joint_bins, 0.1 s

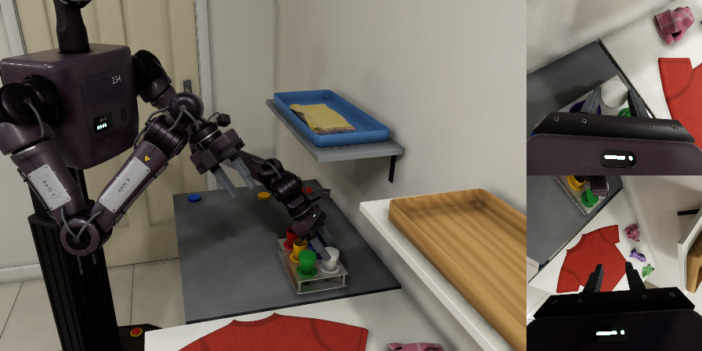R joints 27 3 -26 119 -2 -109 -64, 540 -76 366, 59 2 -81, 81 3 59, 40. L joints 32 15 -32 69 -18 -54 48, 694 140 104, 61 -3 -79, -3 -100 1, 48. Torso joints 810. Base. Camera 917 -860 797, -35 84 -42, 92 38 -1

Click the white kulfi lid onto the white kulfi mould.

128 128 128 129 128 128 128 94 127 129 127 132 129 126 128 98 128 128 128 128
